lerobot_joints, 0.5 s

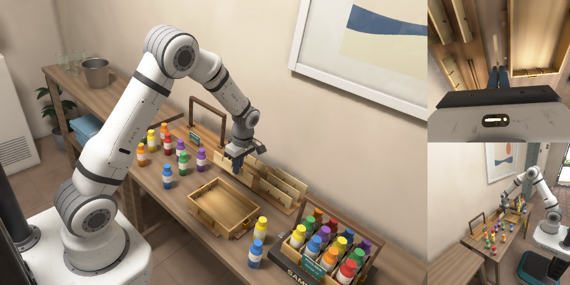R joints 3 32 106 1 43 -95, 573 -24 87, -2 1 -100, -100 -2 2, 3. Torso joints 512. Base. Camera -86 -542 793, 58 57 -58, 73 -69 6
{"j1.pos": 3.0, "j2.pos": 32.3, "j3.pos": 106.5, "j4.pos": 1.0, "j5.pos": 42.6, "j6.pos": -94.7, "grip.pos": 3, "t1.pos": 511.6, "forward.pos": 0.0, "left.pos": 0.0, "turn_left.pos": 0.0}

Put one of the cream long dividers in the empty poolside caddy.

{"j1.pos": 11.4, "j2.pos": 23.1, "j3.pos": 123.2, "j4.pos": 1.2, "j5.pos": 38.2, "j6.pos": -103.3, "grip.pos": 0, "t1.pos": 511.6, "forward.pos": 0.0, "left.pos": 0.0, "turn_left.pos": 0.0}
